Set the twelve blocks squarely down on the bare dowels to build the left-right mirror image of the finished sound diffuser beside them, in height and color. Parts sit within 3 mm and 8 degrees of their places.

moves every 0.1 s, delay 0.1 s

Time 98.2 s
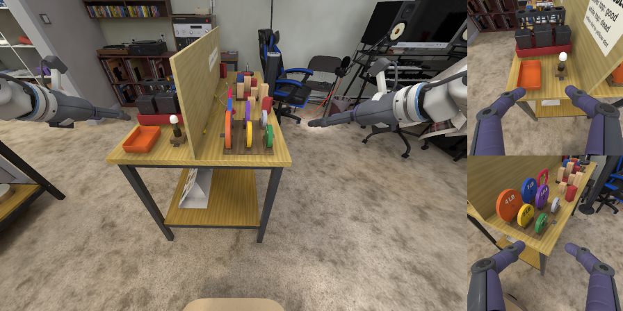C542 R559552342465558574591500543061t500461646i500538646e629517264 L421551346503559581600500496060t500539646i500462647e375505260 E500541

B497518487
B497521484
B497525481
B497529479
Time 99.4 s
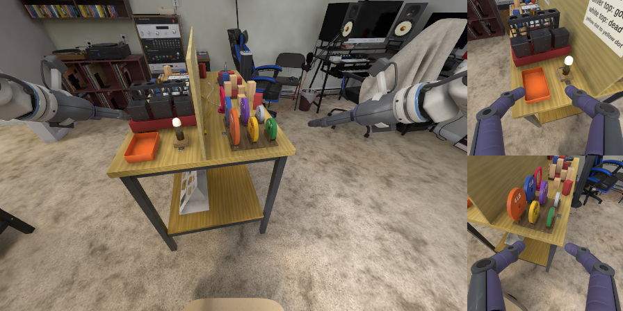C542 R559552342465558574590500543061t500461646i500538646e627517262 L421551346503559581600500497060t500539646i500462647e373505261 E500541

B494557458
B494560456
B494563453
B494565452
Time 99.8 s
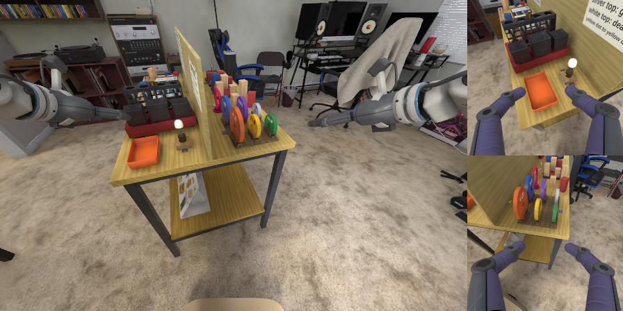C542 R559552342465558574591500543061t500461646i500538646e629517265 L421551346503559581600500497060t500539646i500462647e375505260 E500541

B493568450
B493568449
B494568449
B494572447
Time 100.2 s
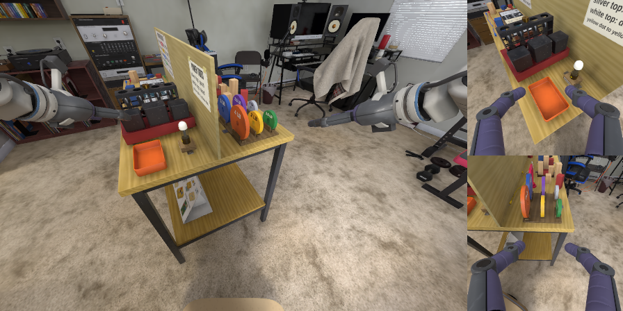C542 R559552342465558574591500543061t500461646i500538646e627517262 L421551346503559581600500497060t500539646i500462647e373505262 E500541

B493574446
B493573446
B493572446
B493573446
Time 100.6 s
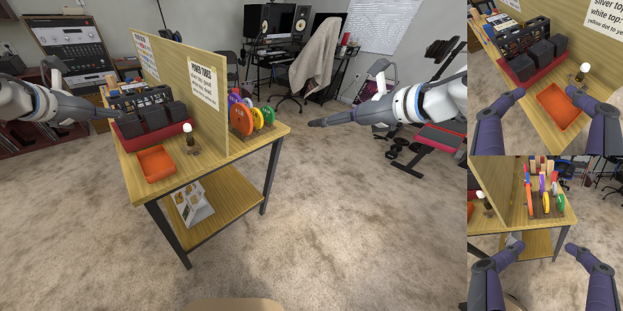C541 R559552342465558574590500543061t500461646i500538646e630517265 L421551346503559581600500497060t500539646i500462647e375505260 E500541

B493574445
B493575445
B493576444
B493574445
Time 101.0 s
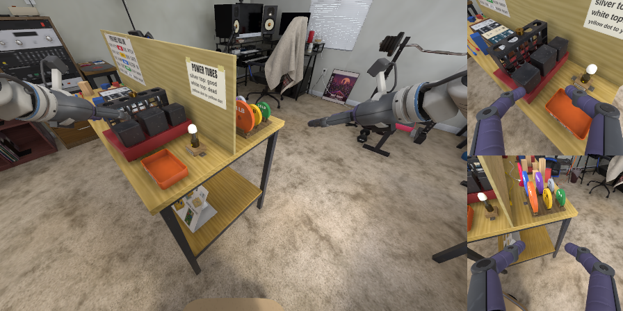C542 R559552343465558574591500542061t500461646i500538646e629517265 L421551346503559581600500497060t500539646i500462647e375505260 E500541

B493575444
B494573446
B494573446
B493570448
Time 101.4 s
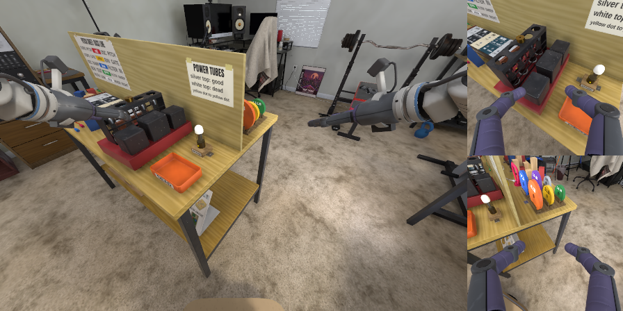C541 R559552343465558574591500542061t500461646i500538646e630517265 L421551346503559581600500496060t500539646i500462647e375505260 E500541

B493570448
B493568450
B494566452
B494565452
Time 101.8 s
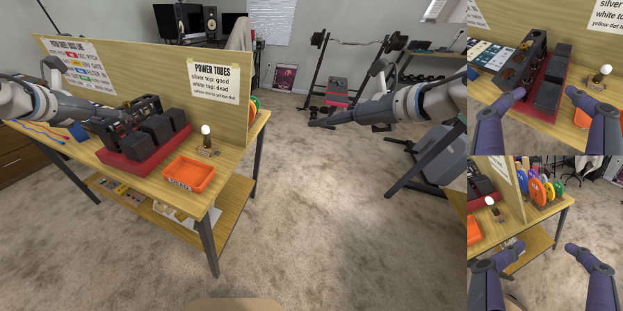C541 R559552342465558574591500543061t500461646i500538646e630517265 L421551346503559581600500496060t500539646i500462647e375505260 E500541

B494562454
B494559456
B494558457
B494554460
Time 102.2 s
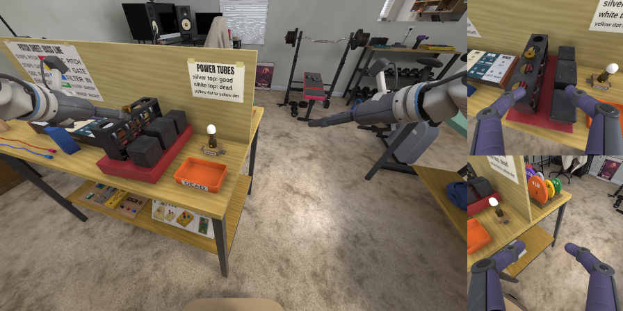C542 R559552342465558574591500543061t500461646i500538646e627517262 L421551346503559581600500496060t500539646i500462647e373505262 E500541

B494553461
B495550463
B495546466
B495543468
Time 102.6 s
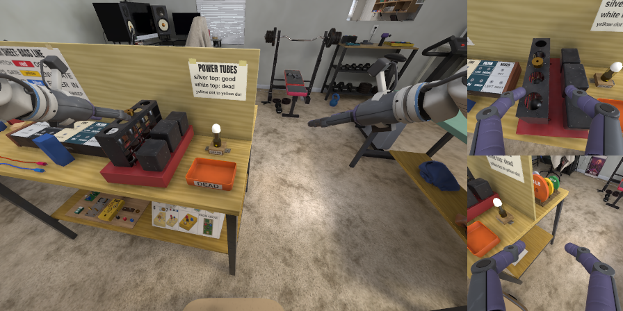C541 R559552342465558574591500543061t500461646i500538646e630517265 L421551346503559581600500496060t500539646i500462647e376505260 E500541

B496539471
B496536473
B496533476
B496529479
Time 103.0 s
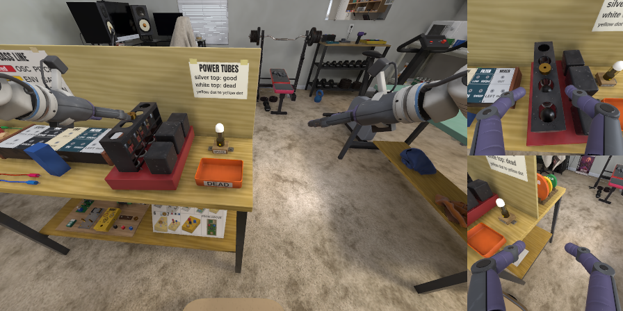C542 R559552342465558574591500542061t500461646i500538646e630517264 L421551346503559581600500496060t500539646i500462647e375505260 E500541

B497526481
B497521484
B498518486
B498513490
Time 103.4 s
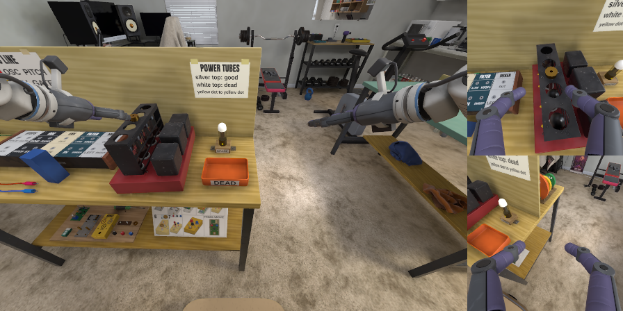C542 R559552342465558574591500542061t500461646i500538646e630517264 L421551346503559581600500496060t500539646i500462647e375505260 E500541

B499510493
B499506496
hold
hold
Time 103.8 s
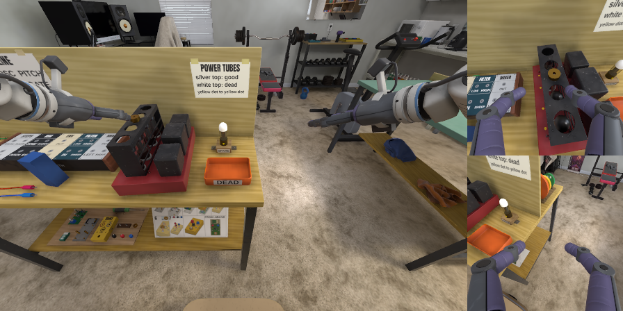C542 R559552342465558574591500542061t500461646i500538646e630517264 L421551346503559581600500496060t500539646i500462647e375505260 E500541

hold
hold
hold
hold
B500503500
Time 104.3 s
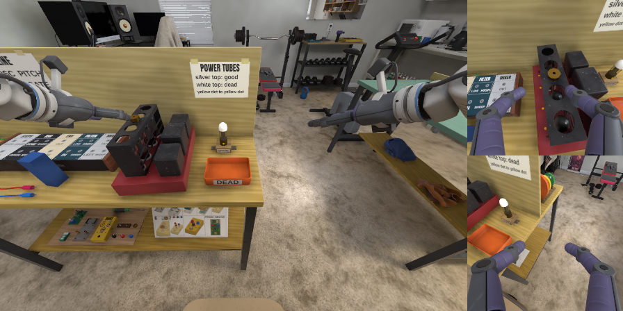C542 R559552342465558574591500543061t500461646i500538646e630517264 L421551346503559581600500496060t500539646i500462647e375505260 E500541

B500508500
B499513500
B499518500
B499523501
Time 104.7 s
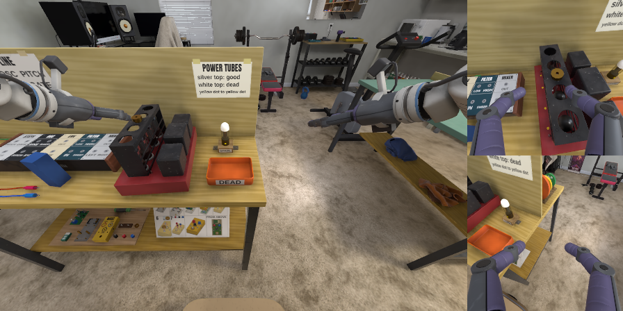C542 R559552342465558574590500543061t500461646i500538646e628517264 L421551346503559581600500497060t500539646i500462647e374505259 E500541

B499527501
B499532500
B499536500
B498541501
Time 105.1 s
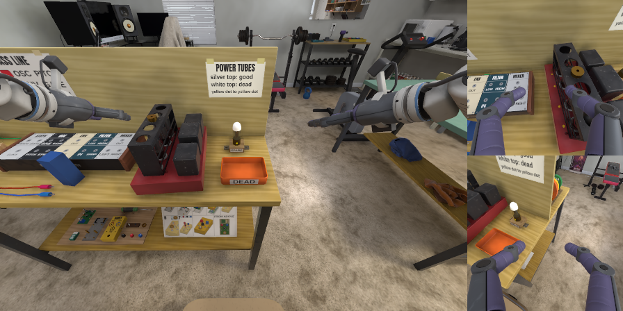C542 R559552342465558574590500543061t500461646i500538646e629517264 L421551346503559581600500497060t500539646i500462647e375505260 E500541

B498546501
B498550501
B498554501
B498557501
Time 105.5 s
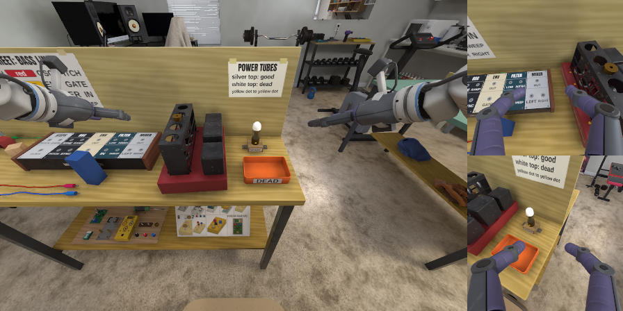C542 R559552342465558574590500543061t500461646i500538646e629517264 L421551346503559581600500497060t500539646i500462647e375505260 E500541

B498560501
B497562501
B497565501
B497567501
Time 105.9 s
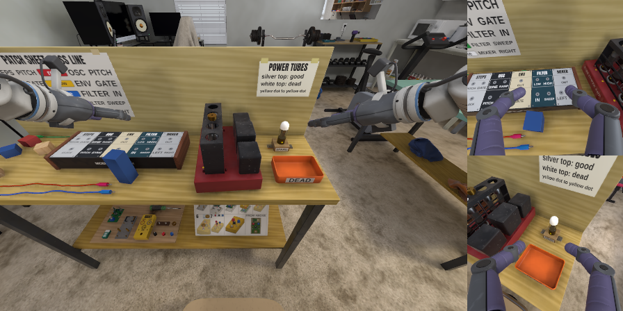C542 R559552342465558574591500543061t500461646i500538646e630517264 L421551346503559581600500496060t500539646i500462647e375505259 E500541

B498568501
B498570502
B497573502
B497573501
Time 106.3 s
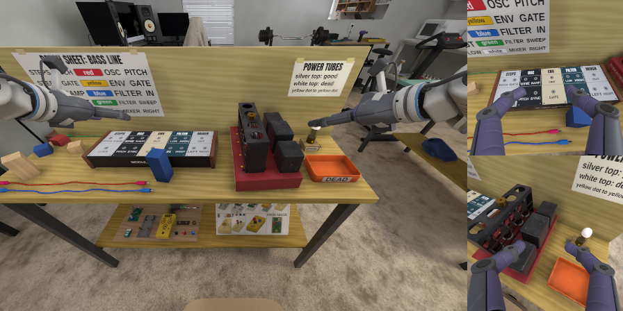C542 R559552342465558574591500543061t500461646i500538646e629517264 L421551346503559581600500496060t500539646i500462647e375505260 E500541

B497574501
B497575501
B497574501
B497575501
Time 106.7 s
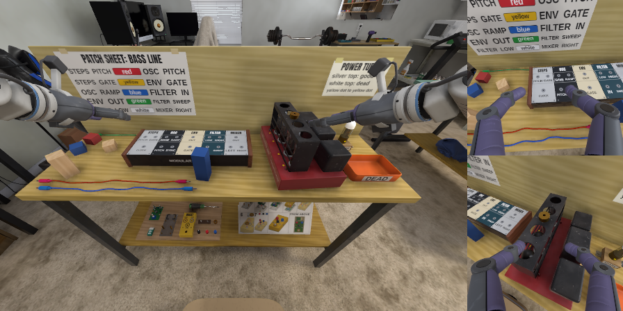C542 R559552342465558574591500543061t500461646i500538646e630517264 L421551346503559581600500496060t500539646i500462647e375505260 E500541

B497574502
B497572502
B497569501
B497568501
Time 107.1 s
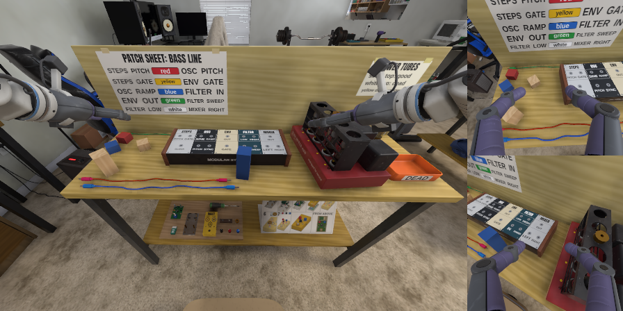C542 R559552342466558574591500542061t500461646i500538646e630517264 L421552346503559581600500496060t500539646i500462647e376505260 E500541

B497565501
B498564501
B498560501
B498557501
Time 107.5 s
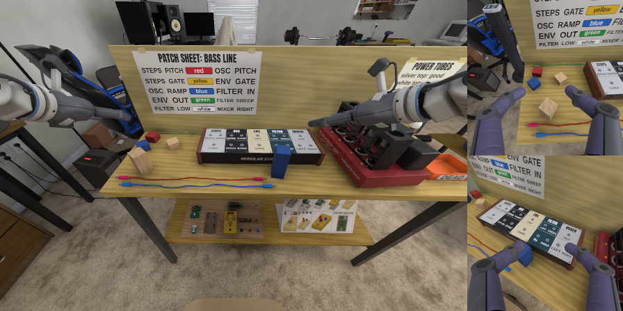C542 R559552342465558574591500542061t500461646i500538646e630517265 L421551346503559581600500496060t500539646i500462647e376505260 E500541

B498553501
B498550501
B498546501
B498541501
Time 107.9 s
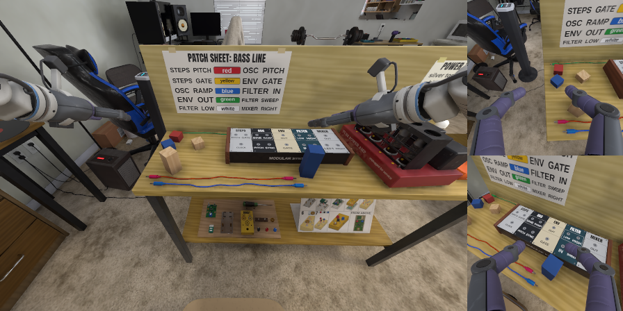C542 R559552342465558574591500542061t500461646i500538646e630517264 L421551346503559581600500496060t500539646i500462647e375505260 E500541

B498538500
B499533500
B499529501
B499524501
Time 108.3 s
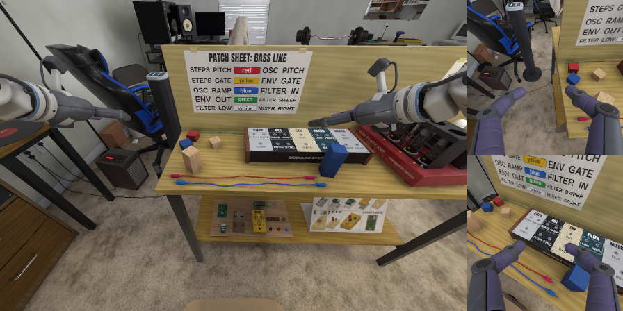C542 R559552342466558574591500542061t500461646i500538646e630517264 L421551346503559581600500496060t500539646i500462647e375505260 E500541

B499519500
B500514500
B500508500
B500504500
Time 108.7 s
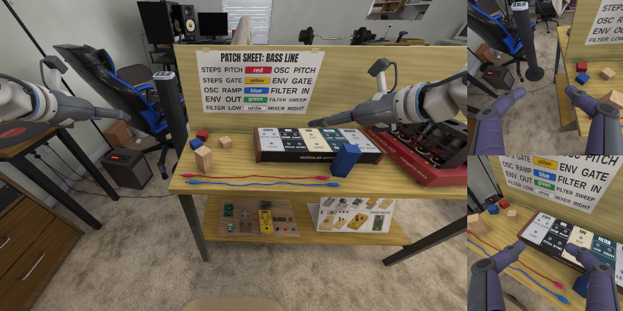C542 R559552342466558574591500542061t500461646i500538646e630517264 L421551346503559581600500496060t500539646i500462647e376505260 E500541

hold
hold
hold
R491501500500499500500
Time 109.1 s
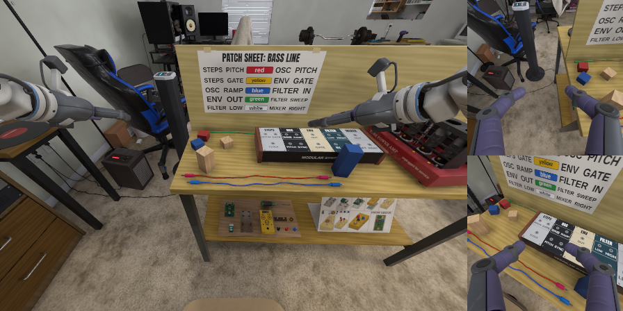C542 R559552342465558574591500542061t500461646i500538646e630517264 L421551346503559581600500496060t500539646i500462647e375505260 E500541

R481504501500497500500
R470508503500495500500
R461511504501494500500
R454513504501493501500
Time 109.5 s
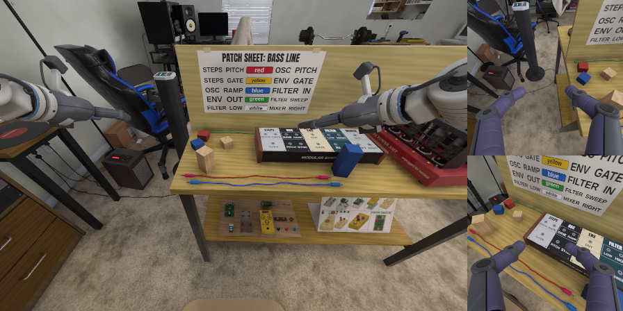C542 R551554343462558572589500546061t500461646i500538646e626516269 L421551346503559581600500496060t500539646i500462647e375505260 E500541

R452514504501493501500
R452513504501493500500e470501528
R451513504501492501500e468502526
R451514504501492501500
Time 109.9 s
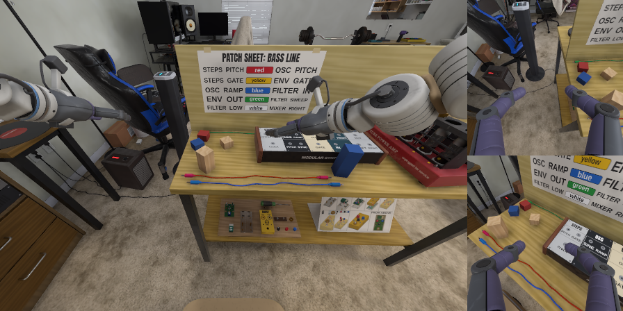C542 R531561346455558568583500555061t500461646i500538646e614516282 L421551346503559581600500497060t500539646i500462647e375505259 E500541

R452514504501492501500
R451513504501492501500
R451513505501492501500
R451514504501492501500
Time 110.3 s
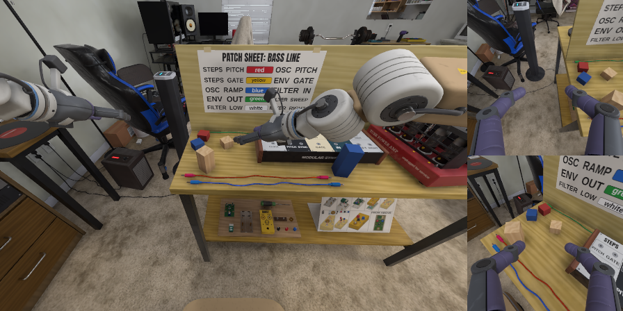C542 R509567348447557563576500565061t500461646i500538646e599519292 L421551345503559581600500497060t500539646i500462647e375504259 E500541

R453514504501493501500
R456514504501493501500
R462513504501494501500
R474513503501495500500
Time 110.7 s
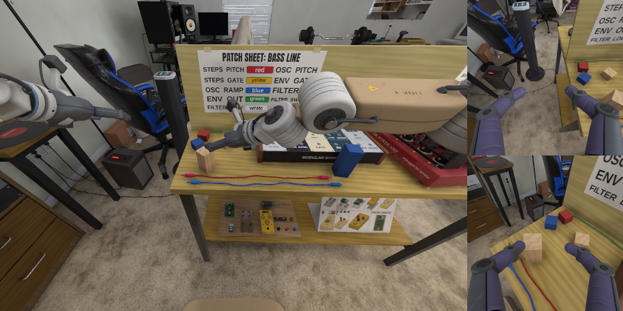C542 R487574350440556557569500573061t500461646i500538646e584525299 L421551345503559581600500497060t500539646i500462647e376504259 E500541

R485511501501497500500
R494505500
hold
R502499499
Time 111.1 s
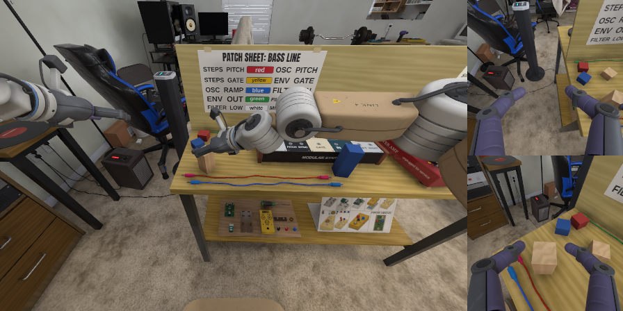C542 R479579351437556554565500576061t500461646i500538646e576529300 L422551345503559581600500497060t500539646i500462647e376504259 E500541

hold
hold
hold
R502498499
hold
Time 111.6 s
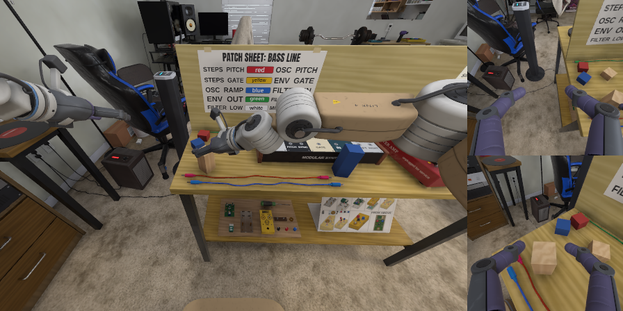C542 R479579351437556554565500576061t500461646i500538646e577529301 L421551345503559581600500496060t500539646i500462647e376504259 E500541

hold
hold
R500507499
R499516498
R499519498
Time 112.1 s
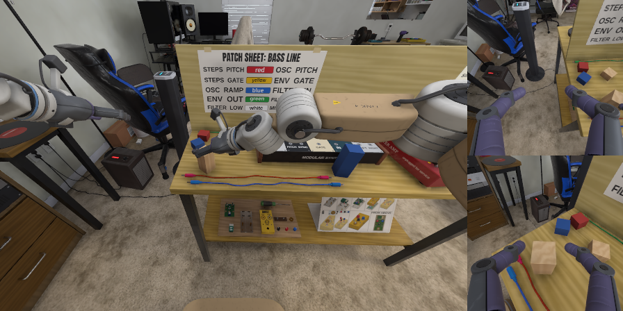C542 R479581351437556554565500576061t500461646i500538646e577530301 L421551345503559581600500496060t500539646i500462647e376504259 E500541

R500518498
R501510499500500501500
hold
hold
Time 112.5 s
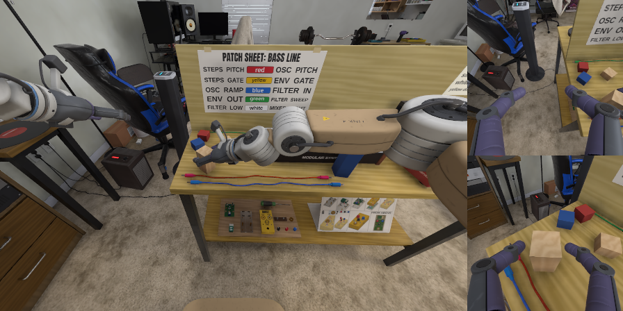C542 R478588351437556554565500576061t500461646i500538646e576535301 L421551345503559581600500496060t500539646i500462647e376504259 E500541

hold
Rt500512500i500488500
hold
Rt500512500i500488500
Rt500503499i500496499
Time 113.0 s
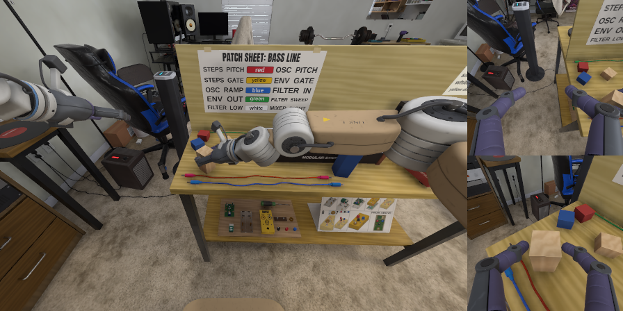C542 R478588351437555554565500576045t500470646i500531647e576535301 L421551345503559581600500496060t500539646i500462647e376504259 E500541

Rt500506498i500492498
Rt500509497i500487496
hold
Rt500509498i500487497
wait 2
R501490498 L506502504
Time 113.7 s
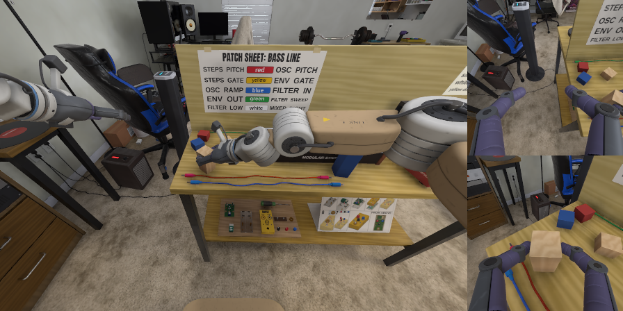C542 R478588351437555554565500576037t500473646i500527646e576535301 L421551345503559581600500496060t500539646i500462647e376504259 E500541

R503479498500501500500 L512507511500501500500
R509469498500502500500 L519513518501502500500
R517463498500502500500 L524517524501503500500
R529465496500504500500 L528521528501504500500
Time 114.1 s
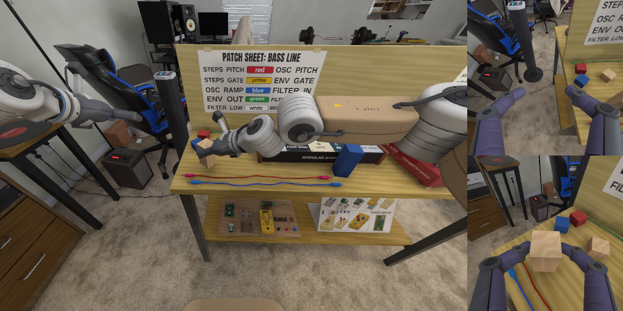C542 R481579351438555555567500575037t500473646i500527646e578530301 L427556352504559581600500494060t500539646i500462647e379504265 E500541

R540473495500506500500 L530522530502504500500
R546482494500507500500e534484488 L530522530502503500500
R549490494500507500500 L530522530502503499500
R550493494500508499500 L530523531502504499500e526514528
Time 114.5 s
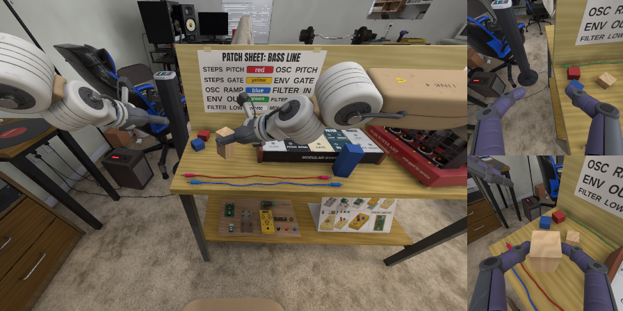C542 R498569349443555561573500568037t500473646i500527646e590522296 L440566366508558581599500490060t500539646i500462647e389508278 E500541

R550493494499508499500 L529522531501504500500e528516527
R552493493499508500500 L530523531501504500500e529520526
R552495493500508500500 L530523531502504500500
R551494494500508500500 L530523531502504500500
